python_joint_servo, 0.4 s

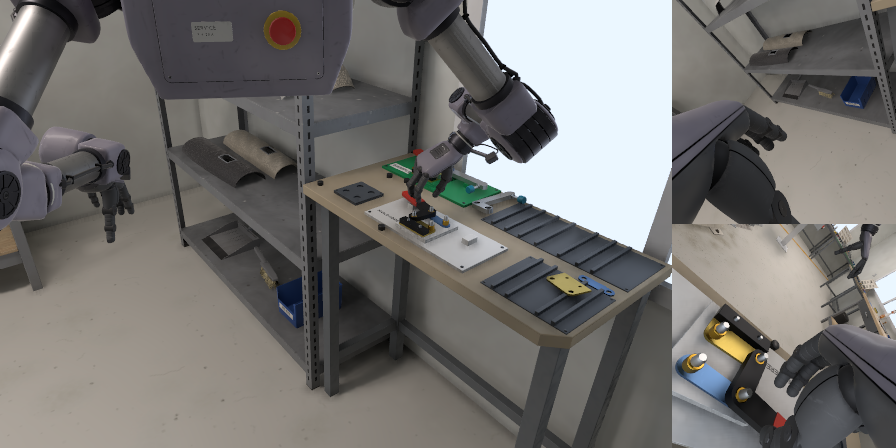R joints -7 43 94 85 -85 -114, 349 -395 58, 25 12 -96, -31 95 4, 38, tips 15 20 124, 23 73 125, 5 73 125, -11 40 66, -27 38 59. L joints -59 14 139 -2 -44 16, 179 300 115, 0 0 -100, -100 0 0, 96, tips 15 12 123, 26 -105 124, 5 -106 125, -16 -106 122, -40 -102 103. Torso joints 629. Base. Camera -783 -47 628, 87 -9 -49, -11 -99 0
right.servo_j([-0.116, 0.756, 1.638, 1.482, -1.476, -1.989])
right.gripper.move(0.038)
right.move_thumb(0.015, 0.020, 0.124)
right.move_index(0.023, 0.073, 0.125)
right.move_middle(0.005, 0.073, 0.125)
right.move_ring(-0.011, 0.040, 0.066)
right.move_little(-0.027, 0.038, 0.059)
left.servo_j([-1.034, 0.245, 2.434, -0.040, -0.760, 0.273])
left.gripper.move(0.096)
left.move_thumb(0.015, 0.012, 0.123)
left.move_index(0.026, -0.105, 0.124)
left.move_middle(0.005, -0.106, 0.125)
left.move_ring(-0.016, -0.106, 0.122)
left.move_little(-0.040, -0.102, 0.103)
torso.move(0.629)
base.move(0.000, 0.000, 0.000)

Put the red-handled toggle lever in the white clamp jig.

right.servo_j([0.184, 0.626, 1.400, 1.326, -1.876, -1.832])
right.gripper.move(0.039)
right.move_little(-0.027, 0.037, 0.059)
left.servo_j([-1.035, 0.244, 2.434, -0.040, -0.760, 0.273])
